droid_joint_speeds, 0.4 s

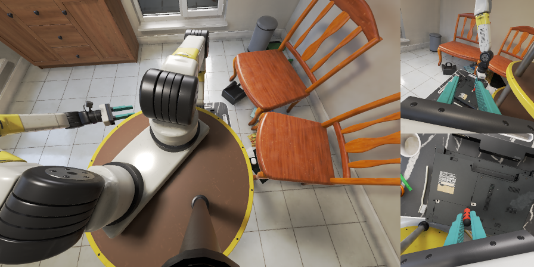R joints 59 95 -8 103 -7 -26 -33, 197 -384 381, 0 1 -100, -32 -95 -1, 16. L joints 22 83 24 94 29 50 30, 456 -98 706, -39 -85 -34, -91 42 0, 40. Camera -100 -44 1375, 23 -28 -93, -77 -64 0

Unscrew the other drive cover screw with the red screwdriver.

[-0.52, 0.12, -0.42, 0.00, -0.64, -0.17, -0.75, 1.00, 0.00, 0.00, 0.00, 0.00, 0.00, 0.00, 0.00, 0.63]
